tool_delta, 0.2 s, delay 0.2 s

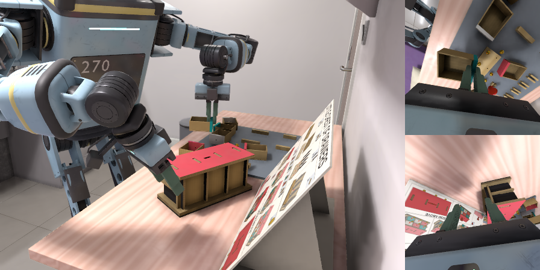R -60 299 566, 39 87 30, -61 0 79, 57. L 40 302 1013, 1 100 0, 100 -1 -9, 8. Base. Camera 426, 1 33 94, 100 -3 0

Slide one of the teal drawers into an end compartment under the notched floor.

R500500500 L450466514500500436499 B500500500
